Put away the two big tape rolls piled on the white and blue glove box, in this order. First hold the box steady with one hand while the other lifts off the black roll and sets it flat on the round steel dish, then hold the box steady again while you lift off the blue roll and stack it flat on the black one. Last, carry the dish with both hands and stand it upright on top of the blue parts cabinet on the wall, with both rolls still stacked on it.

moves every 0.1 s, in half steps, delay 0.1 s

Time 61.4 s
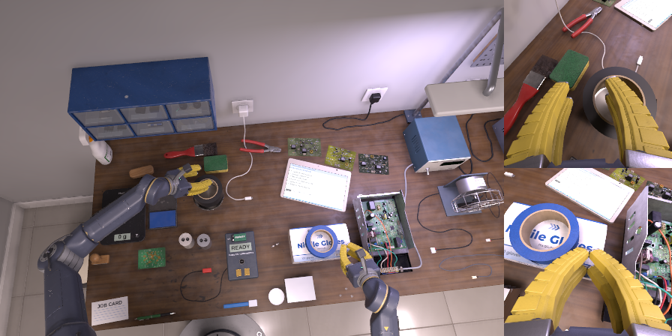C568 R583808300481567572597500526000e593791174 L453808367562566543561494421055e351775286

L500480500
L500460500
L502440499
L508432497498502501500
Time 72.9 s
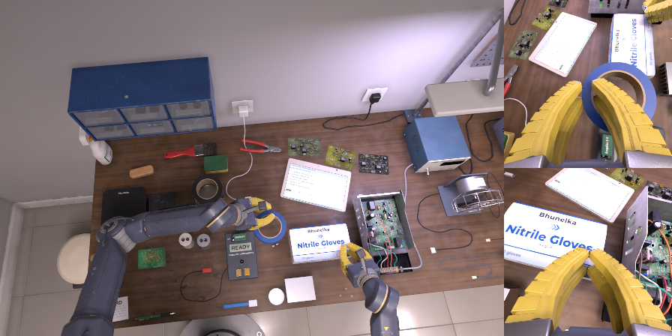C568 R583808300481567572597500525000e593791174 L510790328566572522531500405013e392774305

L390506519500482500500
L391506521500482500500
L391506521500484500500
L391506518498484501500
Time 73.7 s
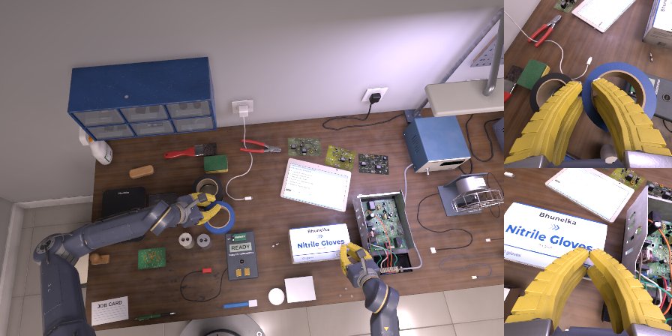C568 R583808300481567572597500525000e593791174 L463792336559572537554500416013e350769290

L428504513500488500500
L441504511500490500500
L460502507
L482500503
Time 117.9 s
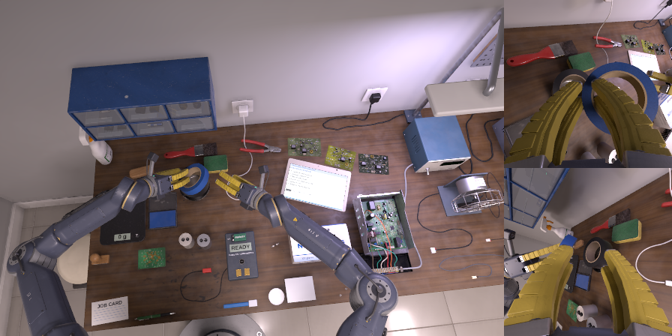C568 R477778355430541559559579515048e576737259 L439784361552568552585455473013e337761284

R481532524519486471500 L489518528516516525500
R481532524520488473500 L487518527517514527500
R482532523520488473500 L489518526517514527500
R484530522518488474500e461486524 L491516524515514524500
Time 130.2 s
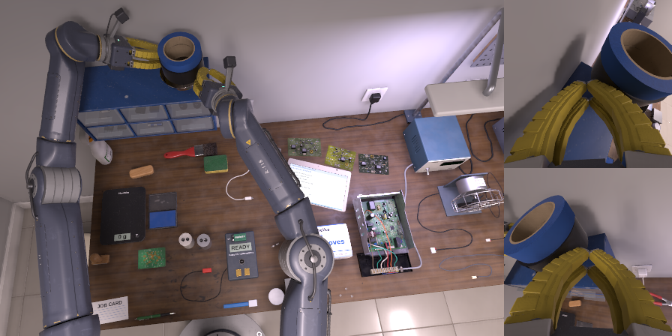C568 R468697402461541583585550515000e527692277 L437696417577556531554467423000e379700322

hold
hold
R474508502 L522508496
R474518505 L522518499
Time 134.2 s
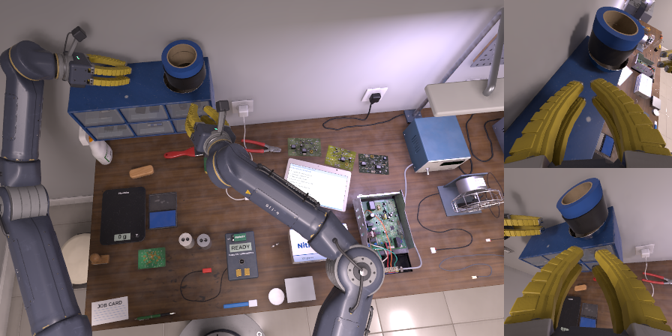C568 R464700372461540583585551516023e554689271 L411699404577556531555468423017e354709312

R484484447499500498540 L458484464499500498540
R486486453499500498540 L462486468499500498540
R489488461500500500540 L468490474500500500540
R495494479500500500533 L484494485500502500539
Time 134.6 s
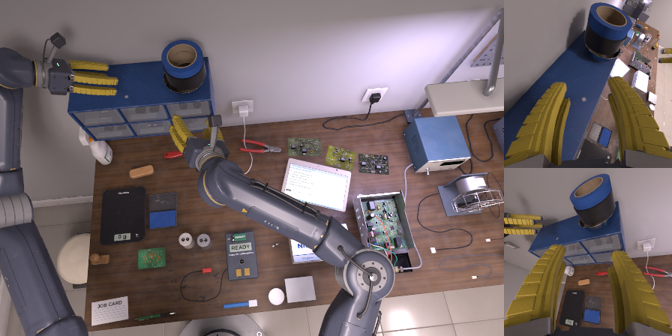C568 R460696361461540583585550516077e557685269 L402696397577555531554467423071e345710307

hold
hold
hold
hold
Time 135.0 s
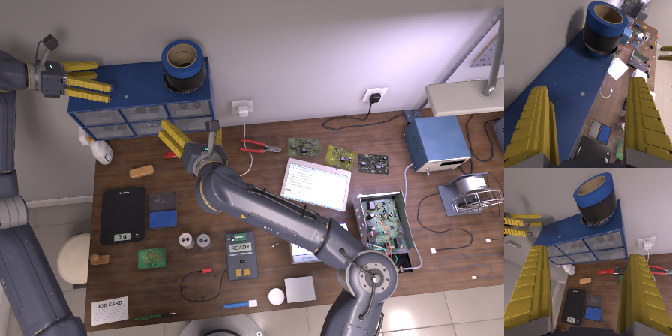C568 R460696358461540583585550516110e558684268 L400695395578555530554467422110e343709305

hold
hold
hold
hold
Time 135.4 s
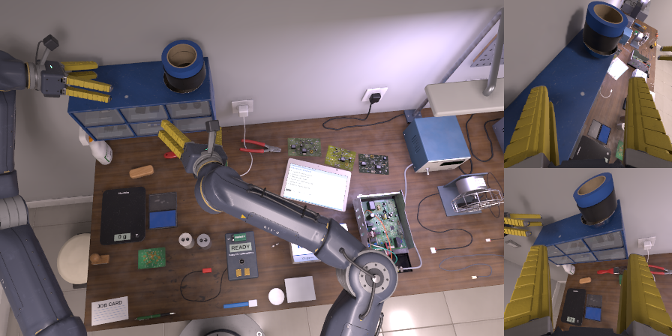C568 R460695358461540583585550516110e558684268 L400695395578555530554467422110e343709305

hold
hold
hold
hold
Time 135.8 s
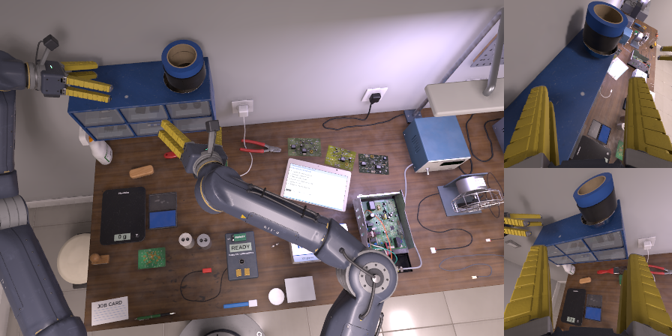C568 R460696358461540583585550516110e558684268 L400695395578555530554467422110e343709305

done
